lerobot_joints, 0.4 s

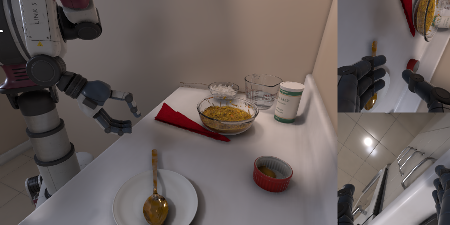R joints 114 10 34 88 -53 -45 -40, 544 -121 53, 0 0 -100, 0 100 0, 126, tips 0 -75 145, 23 74 147, 0 74 147, -23 74 147. L joints 137 -7 15 128 -79 -54 -7, 400 311 148, 14 73 -67, 9 66 74, 26, tips 0 23 145, 23 -21 147, 0 -21 147, -23 -21 147. Torso joints 311. Camera 918 251 426, -84 28 -46, 33 94 -4
{"right_j1.pos": 113.8, "right_j2.pos": 10.2, "right_j3.pos": 33.6, "right_j4.pos": 88.1, "right_j5.pos": -53.5, "right_j6.pos": -44.8, "right_j7.pos": -40.1, "right_grip.pos": 100, "right_thumb_x.pos": 0.0, "right_thumb_y.pos": -75.3, "right_thumb_z.pos": 145.1, "right_index_x.pos": 23.0, "right_index_y.pos": 73.6, "right_index_z.pos": 146.7, "right_middle_x.pos": 0.0, "right_middle_y.pos": 73.6, "right_middle_z.pos": 146.7, "right_ring_x.pos": -23.0, "right_ring_y.pos": 73.6, "right_ring_z.pos": 146.7, "left_j1.pos": 136.9, "left_j2.pos": -7.4, "left_j3.pos": 15.5, "left_j4.pos": 128.5, "left_j5.pos": -79.1, "left_j6.pos": -54.5, "left_j7.pos": -7.1, "left_grip.pos": 21, "left_thumb_x.pos": 0.0, "left_thumb_y.pos": 22.7, "left_thumb_z.pos": 144.5, "left_index_x.pos": 23.0, "left_index_y.pos": -21.0, "left_index_z.pos": 146.6, "left_middle_x.pos": 0.0, "left_middle_y.pos": -21.0, "left_middle_z.pos": 146.7, "left_ring_x.pos": -23.0, "left_ring_y.pos": -21.1, "left_ring_z.pos": 146.7, "t1.pos": 310.8}

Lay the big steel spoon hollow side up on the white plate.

{"right_j1.pos": 113.9, "right_j2.pos": 10.2, "right_j3.pos": 33.5, "right_j4.pos": 88.2, "right_j5.pos": -53.5, "right_j6.pos": -44.7, "right_j7.pos": -40.1, "right_grip.pos": 100, "right_thumb_x.pos": 0.0, "right_thumb_y.pos": -75.3, "right_thumb_z.pos": 145.1, "right_index_x.pos": 23.0, "right_index_y.pos": 73.6, "right_index_z.pos": 146.8, "right_middle_x.pos": 0.0, "right_middle_y.pos": 73.6, "right_middle_z.pos": 146.8, "right_ring_x.pos": -23.0, "right_ring_y.pos": 73.6, "right_ring_z.pos": 146.8, "left_j1.pos": 137.7, "left_j2.pos": -7.4, "left_j3.pos": 16.0, "left_j4.pos": 128.5, "left_j5.pos": -78.0, "left_j6.pos": -55.0, "left_j7.pos": -8.2, "left_grip.pos": 21, "left_thumb_x.pos": 0.0, "left_thumb_y.pos": 22.8, "left_thumb_z.pos": 144.5, "left_index_x.pos": 23.0, "left_index_y.pos": -21.5, "left_index_z.pos": 146.5, "left_middle_x.pos": 0.0, "left_middle_y.pos": -21.6, "left_middle_z.pos": 146.8, "left_ring_x.pos": -23.0, "left_ring_y.pos": -20.9, "left_ring_z.pos": 146.8, "t1.pos": 310.8}
